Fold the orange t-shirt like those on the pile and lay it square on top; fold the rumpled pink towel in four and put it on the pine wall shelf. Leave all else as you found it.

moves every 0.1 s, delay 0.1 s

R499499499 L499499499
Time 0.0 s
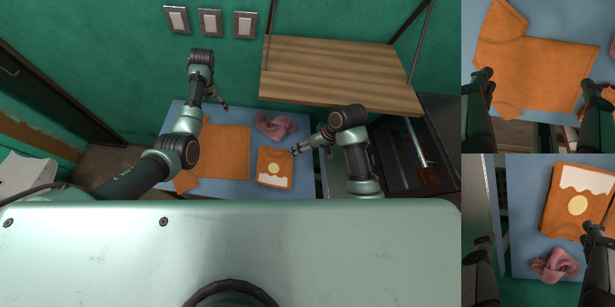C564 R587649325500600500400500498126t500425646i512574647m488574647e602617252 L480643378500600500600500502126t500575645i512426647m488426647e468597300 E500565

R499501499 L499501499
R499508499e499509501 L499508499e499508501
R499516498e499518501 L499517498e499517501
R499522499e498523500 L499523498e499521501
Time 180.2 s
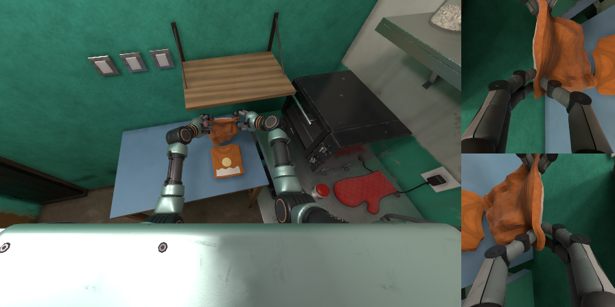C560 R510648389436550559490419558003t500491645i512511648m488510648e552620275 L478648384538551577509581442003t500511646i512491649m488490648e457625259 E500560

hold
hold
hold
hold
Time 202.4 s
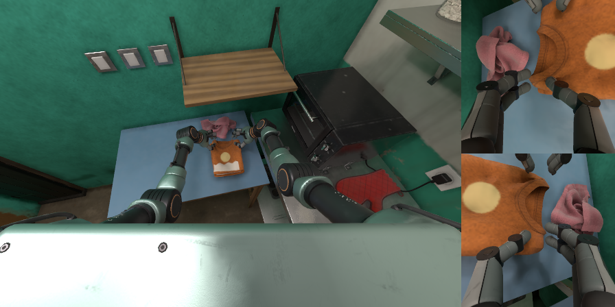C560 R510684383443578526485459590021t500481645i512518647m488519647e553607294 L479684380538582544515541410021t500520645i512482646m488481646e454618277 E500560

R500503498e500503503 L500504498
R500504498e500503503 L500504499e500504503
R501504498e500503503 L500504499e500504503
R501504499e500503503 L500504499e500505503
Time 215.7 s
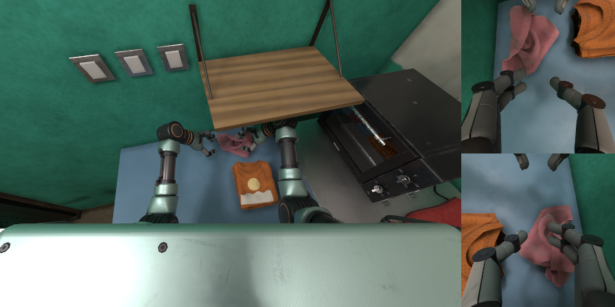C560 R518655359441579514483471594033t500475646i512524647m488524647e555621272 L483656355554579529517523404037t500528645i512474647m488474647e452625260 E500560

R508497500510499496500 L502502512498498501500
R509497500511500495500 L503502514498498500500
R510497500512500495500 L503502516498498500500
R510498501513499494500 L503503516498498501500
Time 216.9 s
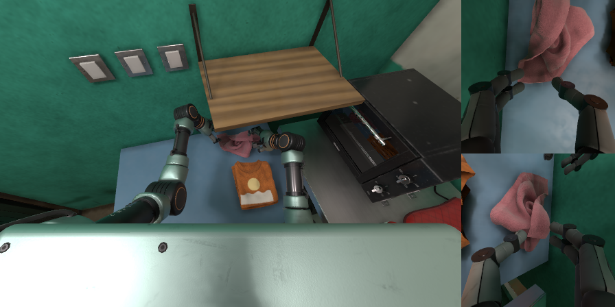C560 R531654363456569558474429565034t500474646i512525647m488525647e557627251 L487663376544587523524514404041t500529645i512471647m488472647e457615283 E500560

R506506502511502499500 L505505509498499504500
R506505502509502499500 L504505507498499504500
R505505502508502499500 L503504506499499504500
R504504502507502500500 L504503505499499503500
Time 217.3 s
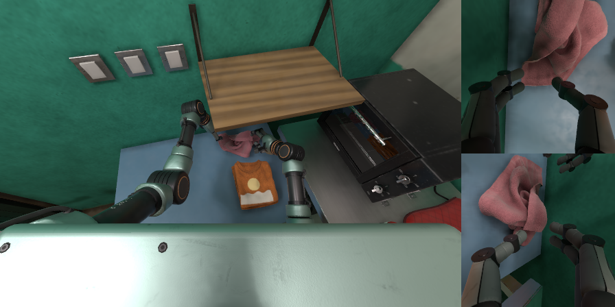C560 R534657365459559569475420554034t500474646i512525647m488525647e559628245 L489665380537591520524511404041t500529645i512471647m488472647e460610289 E500560

R503504501506501500500 L503503504499499502500
R502502500504500499500
L500500500500500501500
hold
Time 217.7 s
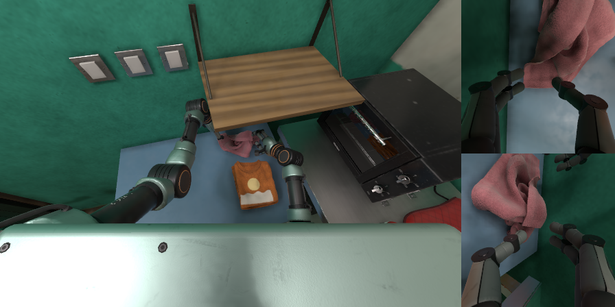C560 R536659366460553575475415547034t500474646i512525647m488525647e560628243 L490667382534592519525510404041t500529645i512471647m488472647e461607292 E500560

hold
hold
hold
R502500500500498500500t500503499i500498499m500498499 L500501499
R504500502500495501500t500510497i500492498m500492498 L499503500
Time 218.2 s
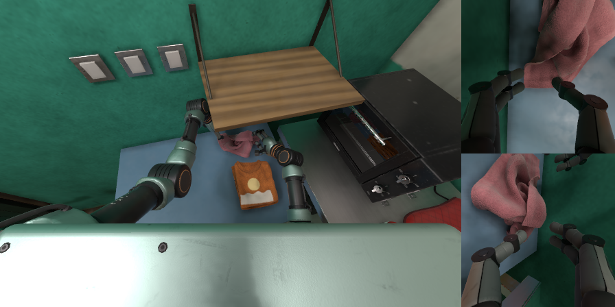C560 R536659366460553575475415547034t500474646i512525647m488525647e560628242 L490667383534592519525511404041t500529645i512471647m488472647e461607292 E500560

R506501503501493501500t500503499i500498499m500497499 L499504501499500501500
R506502503501492500500t500510497i500492498m500492498 L500504501
R506503504500490500500t500498502i500500501m500500501 L500506500500499501500
R506504505500489500500t500504500i500497500m500497500 L499507500500499502500
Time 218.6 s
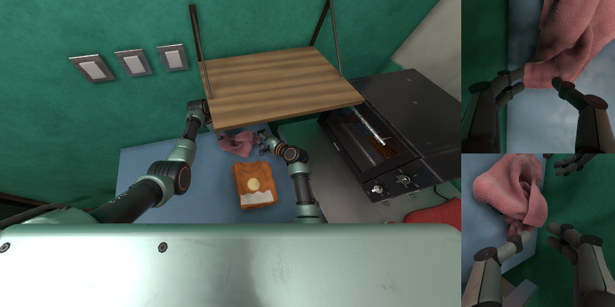C560 R538660368452553570470415543020t500482643i512519645m488519645e566628246 L490670383533593518525510404041t500529645i512471647m488472647e461606294 E500560

R505505505501488500500t500496502i500502501m500502501 L499507501499500502500
R504506506501486501500i500501501m500502501 L499508501499500502500
R503507507500486501500 L499509501
R501507506500486501500 L499508501
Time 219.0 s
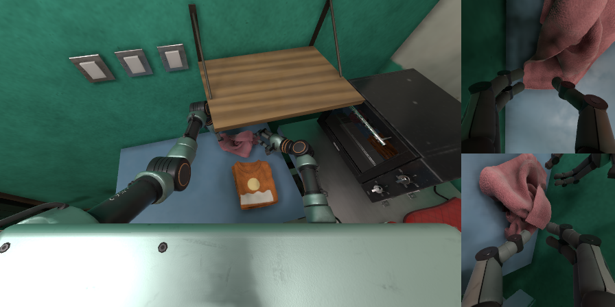C560 R540663371439551560463414536023t500480645i512520646m488520646e574626254 L490674384530594517525509404041t500529645i512471647m488472647e461603296 E500560

R498507506501487500500 L499508501
R496507506501488500500 L499508500
R495507506500490501500 L499505500
R495506506500491501500 L499505499
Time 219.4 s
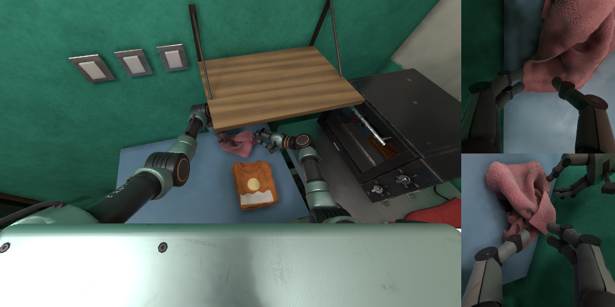C560 R539666373428550548458414528025t500479645i512520647m488520647e577623265 L490678385530594517525510404041t500529645i512471647m488472647e460601298 E500560

R495505505501493500500 L499504499
R495504504501494500500 L499503500
hold
L500499498
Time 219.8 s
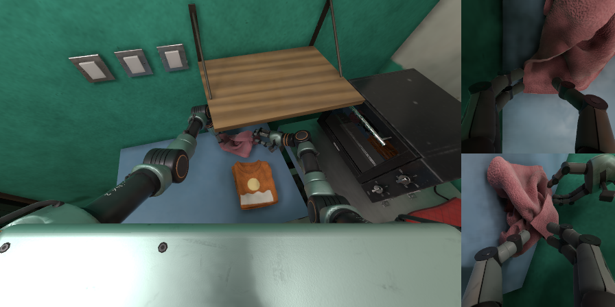C560 R537669375423549541456413523025t500479645i512520647m488520647e576620274 L489680385530594517525510404041t500529645i512471647m488472647e460599300 E500560

R499499498
hold
hold
hold
L499498498
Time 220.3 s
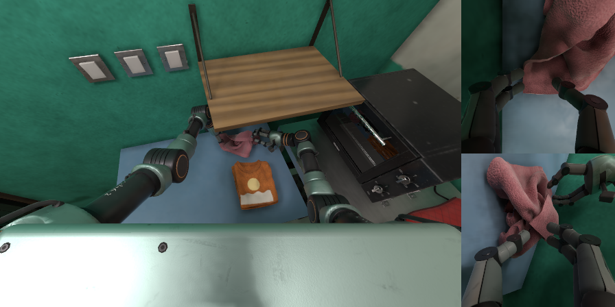C560 R537669375423549541456413523025t500479645i512520647m488520647e576620274 L490680385530594517525510404041t500529645i512471647m488472647e460599300 E500560

hold
hold
hold
R498501500500499500500
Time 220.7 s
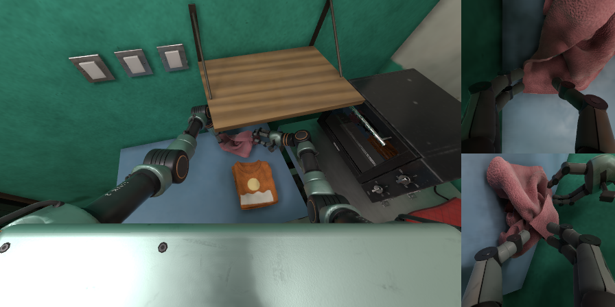C560 R537669375423550541456413523025t500479645i512520647m488520647e576620274 L489680385530594517525510404041t500529645i512471647m488472647e460599300 E500560

R496503501
R494503502
R493502503500500499500
R493500503
